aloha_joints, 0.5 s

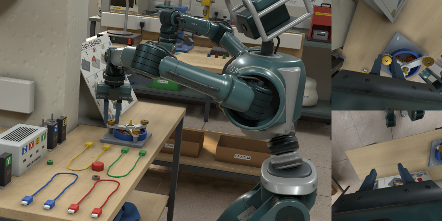R joints 119 56 -96 113 -68 101 -123, 386 -237 173, 0 0 -100, -1 100 0, 60. L joints 108 18 -108 84 -72 80 -9, 497 58 58, 0 0 -100, -94 -33 0, 25. Torso joints 312. Base. Camera 38 1747 574, 16 -95 -26, -98 -19 9
[1.884, 0.321, -1.891, 1.468, -1.253, 1.393, -0.157, 0.23, 2.084, 0.986, -1.672, 1.976, -1.181, 1.756, -2.138, 0.54, 0.312, 0.000, 0.000, 0.000]

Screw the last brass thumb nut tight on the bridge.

[1.834, 0.337, -1.816, 1.465, -1.309, 1.448, -1.221, 0.00, 2.087, 0.983, -1.671, 1.974, -1.179, 1.759, -2.138, 0.54, 0.310, 0.000, 0.000, 0.000]
